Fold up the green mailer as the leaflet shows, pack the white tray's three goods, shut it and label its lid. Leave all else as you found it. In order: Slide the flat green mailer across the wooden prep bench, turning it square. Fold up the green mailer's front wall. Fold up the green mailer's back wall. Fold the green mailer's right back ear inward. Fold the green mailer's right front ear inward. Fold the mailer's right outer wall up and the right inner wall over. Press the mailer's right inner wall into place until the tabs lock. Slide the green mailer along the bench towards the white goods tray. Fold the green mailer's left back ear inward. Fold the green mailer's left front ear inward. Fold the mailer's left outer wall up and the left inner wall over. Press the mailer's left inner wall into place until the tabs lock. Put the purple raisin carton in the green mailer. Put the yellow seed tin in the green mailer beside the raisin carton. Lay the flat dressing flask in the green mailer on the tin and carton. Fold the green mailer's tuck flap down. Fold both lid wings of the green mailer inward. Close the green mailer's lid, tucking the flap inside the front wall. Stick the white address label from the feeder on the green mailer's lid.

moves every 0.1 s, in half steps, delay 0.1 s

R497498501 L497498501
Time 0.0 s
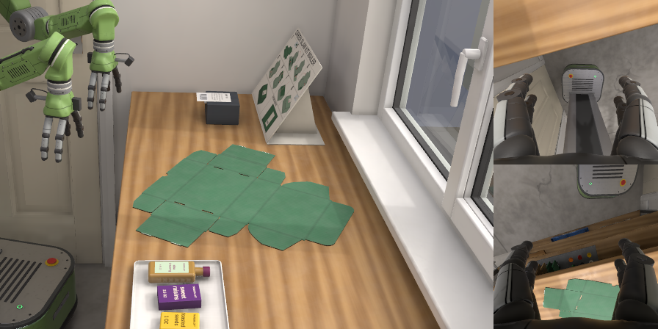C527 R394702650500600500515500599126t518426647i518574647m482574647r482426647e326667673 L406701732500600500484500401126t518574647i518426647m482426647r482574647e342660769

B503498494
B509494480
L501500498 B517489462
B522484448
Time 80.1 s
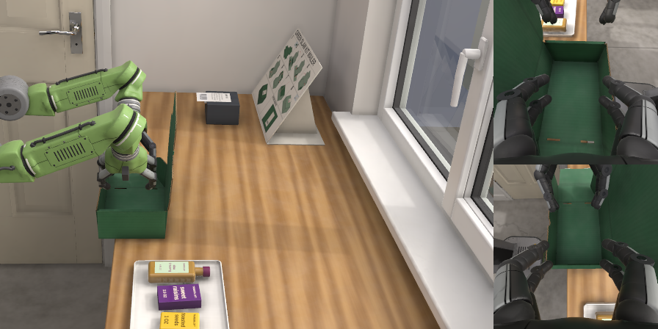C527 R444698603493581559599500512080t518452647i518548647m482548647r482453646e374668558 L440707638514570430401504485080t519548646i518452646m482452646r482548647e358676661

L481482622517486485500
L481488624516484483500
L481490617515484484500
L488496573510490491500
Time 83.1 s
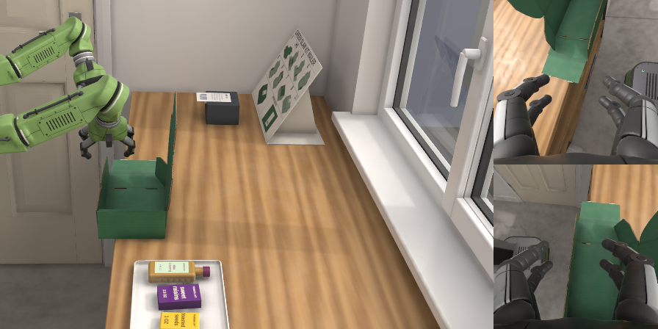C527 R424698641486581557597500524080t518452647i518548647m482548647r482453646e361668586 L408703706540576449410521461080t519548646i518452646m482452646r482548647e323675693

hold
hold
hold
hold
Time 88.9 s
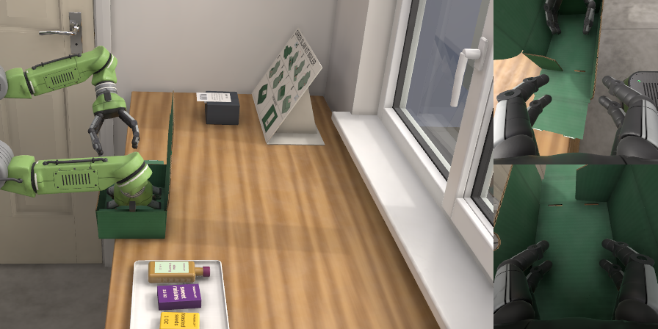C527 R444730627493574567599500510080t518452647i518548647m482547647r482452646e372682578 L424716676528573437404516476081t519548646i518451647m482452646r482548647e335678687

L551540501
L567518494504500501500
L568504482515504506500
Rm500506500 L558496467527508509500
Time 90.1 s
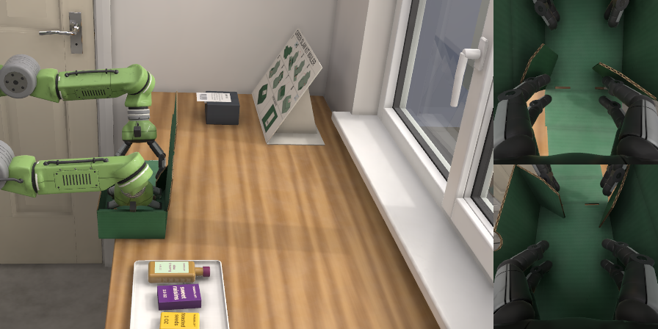C527 R444730627493574567599500510080t518452647i518548647m482549646r482452646e372682578 L443726657509593464401507492077t518547646i518453647m482452646r482548647e361667675

L486502477i500498500
L488502482
Rr500503501 Lt500501500
Rm500504500 L504500506
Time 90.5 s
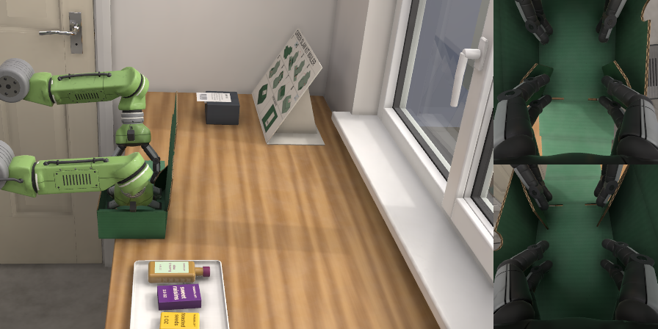C527 R444730626493574567599500510080t518452647i518548647m482549647r482452647e372681578 L440726652510593464401507492078t518546647i518452647m482452646r482548647e357669672

Rm500503500 L517492526t500502499
L522486552489496496500
L514488579465488486500
Rm500503500 L497494598455484482500
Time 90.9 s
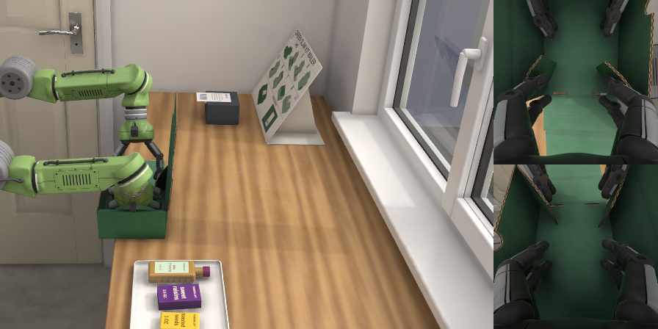C527 R445730626493574567599500510080t518452647i518548647m482549647r482452647e372682578 L443723659513590458401509489080t518548646i518452647m482452646r482548647e358669680

Rm500503500 L485498597471488486500
L482500577
Rm500502500 L490500537i500501500
hold
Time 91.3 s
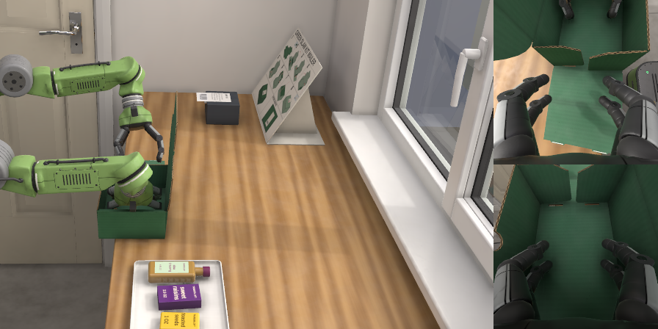C527 R444730626493574567599500510080t518452647i518548647m482549646r482452647e372681578 L441723676523580444403514480081t518548646i518451647m482452646r482548647e353672689

L501502498
Rm500501501 Le506544500
Le506544502
hold
hold
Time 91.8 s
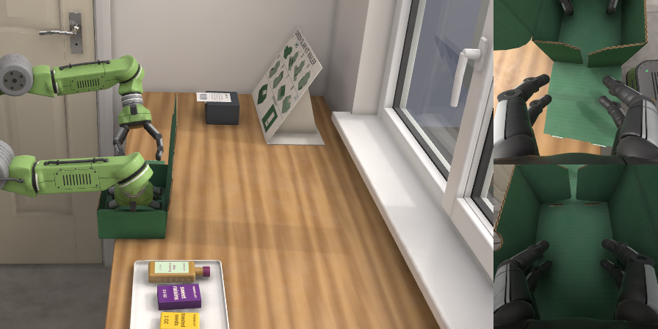C527 R445730626493574567599500510080t518452647i518548647m482549647r482452647e372681578 L440723677523580444403514481080t518548646i518452647m482452646r482548647e353671689

Rm500501500
hold
Rm500501500
Rm500500501
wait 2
L466502532486498499500t500495500i500505500m500505500r500495500
L432502563471496497500
Rm500499500 L416504576465496495500
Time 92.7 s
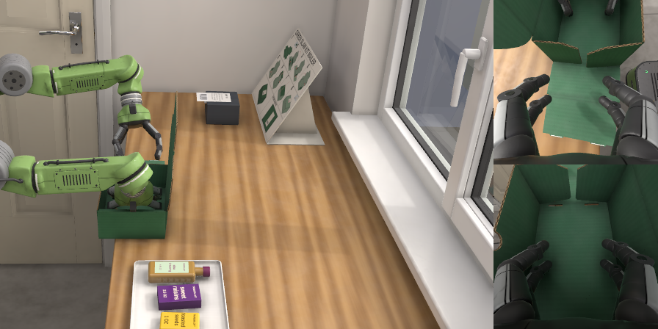C527 R445730626493574567600500510080t518452647i518548647m482548647r482451647e372682578 L436723681524576439403513478076t518546646i518454647m482454646r482546647e347674693

Rm500499500 L416508574465496495500t500497500i500505500m500506500r500495500
Rm500499500r500504501 L419522569467496496500t500492500i500512499m500513499r500488499
L423534562469498496500t500500501i500500499m500500501r500501500
L432552552473498498500t500502500i500497500m500497500r500503500
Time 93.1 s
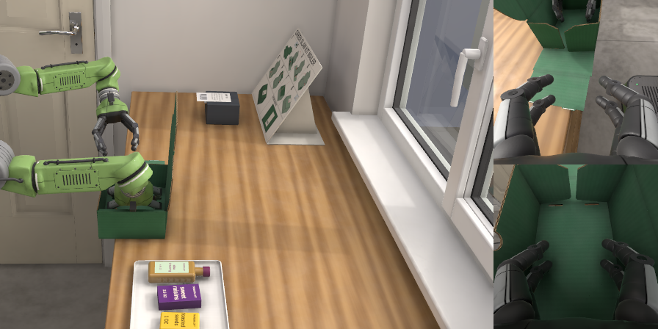C527 R445730626493574567599500510080t518452647i518548647m482549647r482452647e372681578 L418725697530558424405512472061t518539646i518463646m482463646r482537646e336678702

L445568540477498497500t500504500
L468578522
Rm500498500 L489578500496500500500
L502554462m500499500
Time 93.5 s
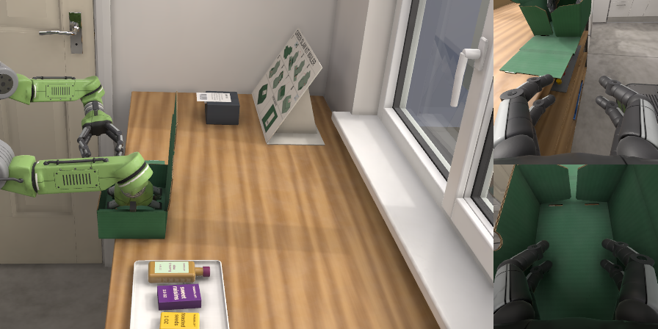C527 R445730626493574567599500510080t518452647i518548647m482549646r482452646e372681578 L408738703531546417405510470069t518543647i518458647m482458646r482542646e334684707

Rr500504501 L509520435
L506478447503500499500
Rm500498501 L504446469502500494500
L507432471500500494500
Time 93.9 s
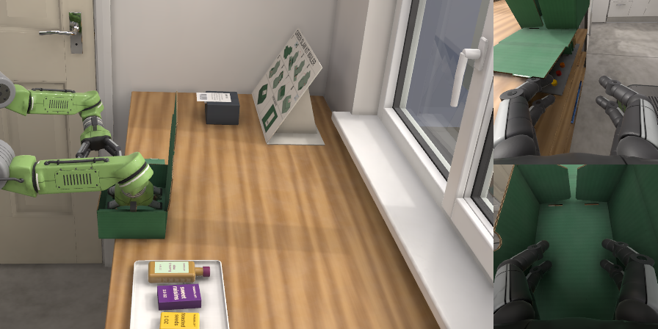C527 R445730627493574567599500510080t518452647i518548647m482549646r482451646e372681578 L409741694532546417405510469070t518543647i518457647m482457646r482543646e331687700

L512432460499500493500
Rm500497501 L515440446499500491500
L517450436501498492500
R492526499500498500500r500505501 L512460432503496493500
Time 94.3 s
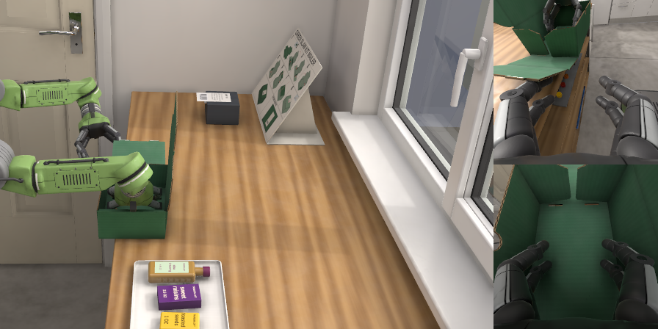C527 R445730627493574567599500510080t518452647i518548647m482549646r482452646e372681578 L411728686535545418406515469070t518543647i518457647m482457646r482543646e328684695

Rm500497501 L510470433506494491500
L509482435507494481500
L510490437508496469500
Rm500496501 L510496444508494464500
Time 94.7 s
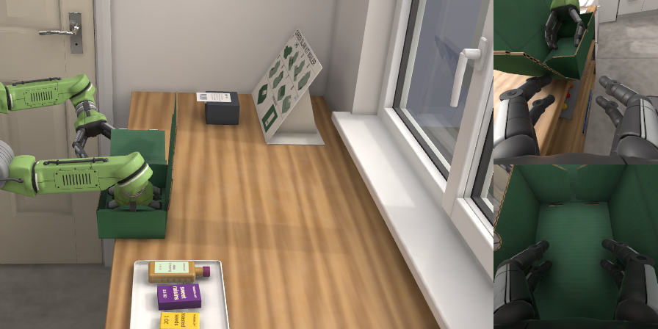C527 R445730627493574567599500510080t518452647i518548647m482549646r482452646e372682578 L414721672542545422410525465071t518543647i518456647m482457646r482543646e320685685

L511500451507492466500
Rr500505502 L519502458503494475500
L530500467501496487500
Rm500495501 L543496478503496499500i500501500
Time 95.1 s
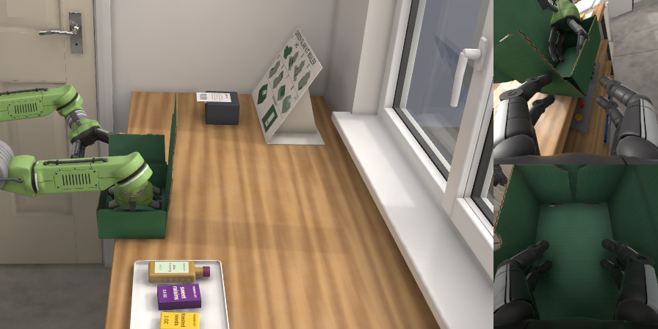C527 R444730626494574567600500510080t518452647i518548647m482549647r482452646e372682578 L417721661556538426420547463070t518543647i518457647m482457646r482543646e312690678

L546492486508496507500
R494526500r500504501 L535490484519492516500
Rm500495501 L518492481532488523500
L511494478543486532500
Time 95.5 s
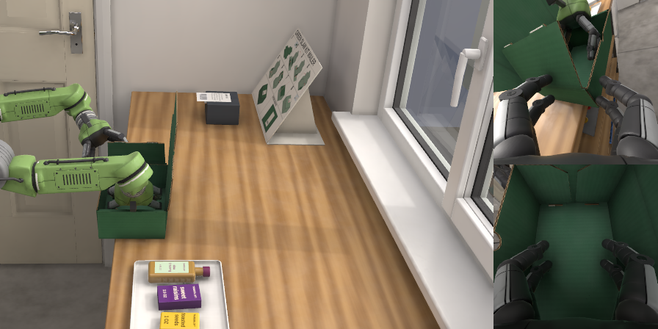C527 R445730626493574567599500510080t518452647i518548647m482548647r482452647e372681578 L426719658557548433419545463071t518543647i518456646m482457646r482544646e317687677

Rm500495500r500505501 L513496479552486538500
Rm500494500 L513500484556488542500i500503501
L509504488558490543500i500504501
L507506492557492540500i500505501
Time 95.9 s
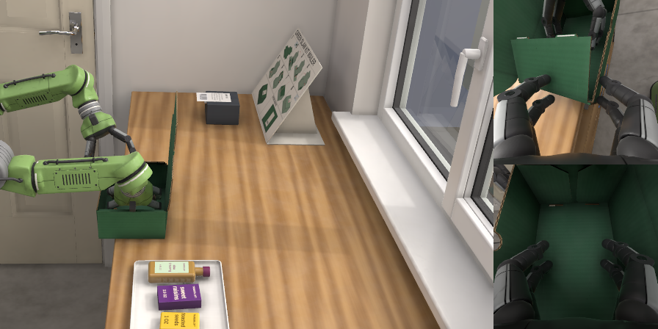C527 R444730626493574567599500510080t518452647i518548647m482549647r482452647e372681578 L428718655545581463411535470073t518544647i518455646m482457646r482544646e326678672

Rm500494500r500504501 L507510494553496539500i500505501
L508514497546500536500
R494522500m500494500 L506516500537502532500t500498500
R496508500504498501500 L506524502517508528500i500503501
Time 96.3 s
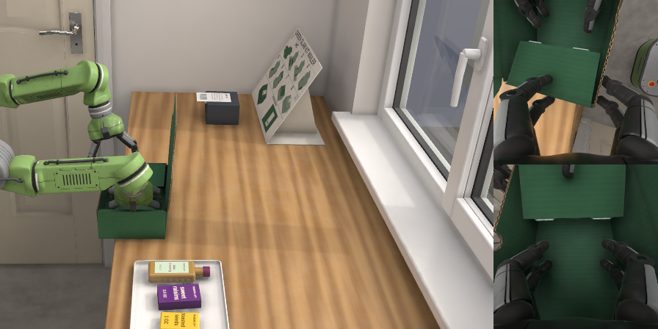C527 R445730626493574567599500510080t518452647i518548647m482548647r482452647e373681578 L429719654525597493405523478071t518545647i518457646m482457646r482543646e338671666

R497496507510500502500 L505532504497512523500t500497500
R495492539523500501500 L502526505
R490492569536500502500r500499500 Lt500496500i500501501m500500501e519552501
R488496577538500502500m500503500r500497499 Lt500496500e514552501
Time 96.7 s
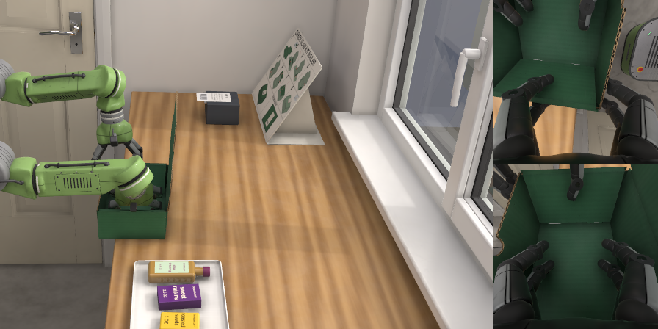C527 R444729630492568573599501510080t518452647i518548647m482544647r482456647e372682578 L430723655511599496402511485070t518545647i518459647m482457646r482543646e346667665

R490500569532500502500m500504500r500496499 Lt500495500i500500501e515552500
R494500543519500501500m500504500 Li500501500
Rm500503500 Li500500499
L497506503500500504500m500503500
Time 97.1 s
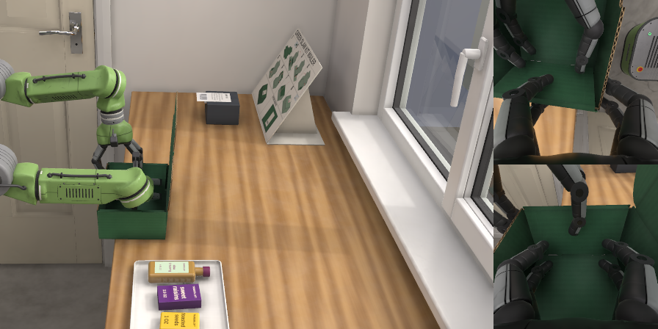C527 R443729644491551586599500511080t518452647i518548647m482547647r482452647e372686581 L430723655511599496402511485069t518543647i518458648m482455647r482543646e346667665

Le513552501
L497506503499500502500
Lm500503500
Lm500504500
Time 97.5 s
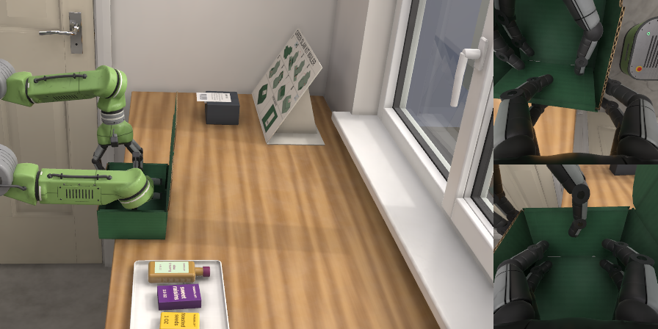C527 R443729644491550586599500510080t518452647i518548647m482548647r482452647e372686581 L430723655511599496402510485070t518543647i518458647m482456647r482543646e346667665

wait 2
R497500501 Li500499500
R497500503 Lm500504501
hold
Lm500505501
Lm500505500
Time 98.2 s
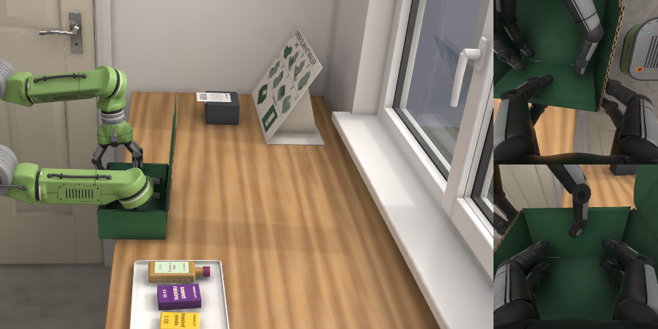C527 R442729645491550586599500511080t518452647i518548647m482548647r482452647e372686581 L430723655511599496402510485070t518543647i518458646m482456647r482543646e346667665

hold
hold
Li500498500m500505500
Lt500496500
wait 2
R499500513502502501500 L499504504501502503500
R500502526502504501500 L501504503501504503500
R500500528500504500500 L501506503
R496500526 L500504500
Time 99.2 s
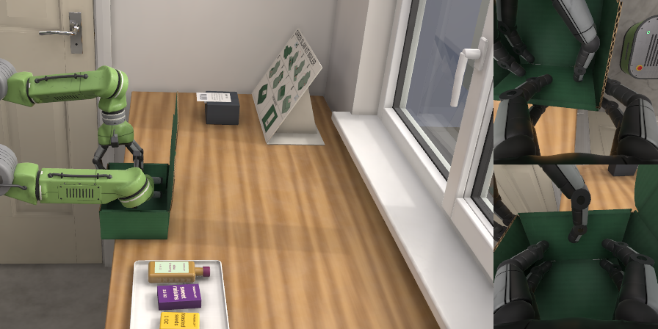C527 R443729648492550586600500508080t518452647i518548647m482548647r482452647e372686583 L430723655510599496401509487070t519542647i518456646m482458647r482543646e347666665

R494498526 L497502497i500501500m500504499
R493500527 L497502492
R494500530t501500500 L496502488
R494500532 L499502482t500498500
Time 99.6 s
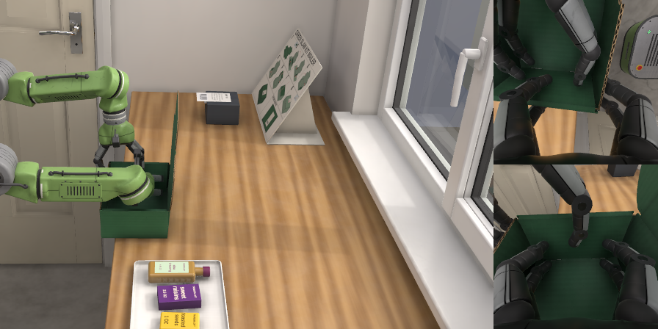C527 R443729650492549587600501508080t518452646i518548646m482548647r482452647e372686584 L430723656510599497402509485069t518542647i518457646m482456646r482543646e347666665

R493500534i500500501 L498500478m500505500
R493500534 L500500474
Rt502500501 Lm500506501
Lt500499499
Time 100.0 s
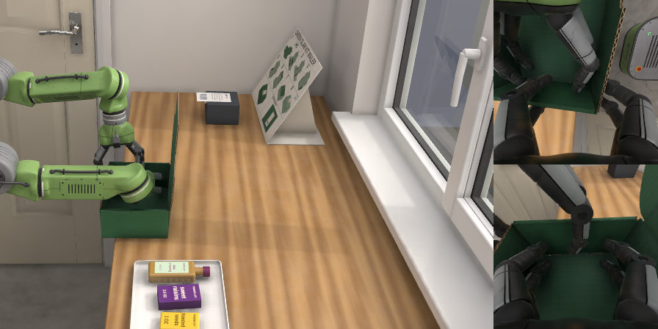C527 R443729653493549587600500508080t518452646i518548646m482548647r482452647e372686584 L431723655510599497402509483070t518542647i518457646m482456646r482543646e348666665

Ri500500502 Le507542494
Lm500507501
Rt502501501 L497500481
R493506519 L496502490t501498500
R493510517 L494502498
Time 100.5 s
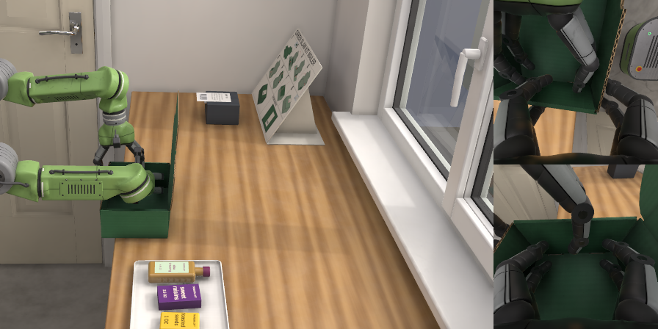C527 R443729652493549587600500508080t518452646i518548646m482548647r482452647e372686584 L431723655510599497402509483070t518543646i518457646m482456647r482543646e347666665

R494514515 L494502504
R496516511 L494500510499508502500t500499501
R494514509 L496490511504508506500
L497476512508506512500m500507500
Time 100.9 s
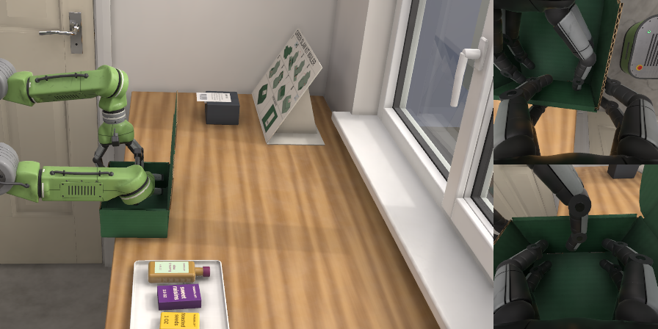C527 R443730653493549587600500508081t520451647i518548647m482548647r482451646e372686585 L430723657509600497401509486069t519542647i518457646m482458647r482543646e347666666

Rt500502500 L501464507507504509500t499501500
Rt499502500 L504458506m500500499
Ri500500499 L512454518501504507500m500496499
L522456532500506511500m500494500
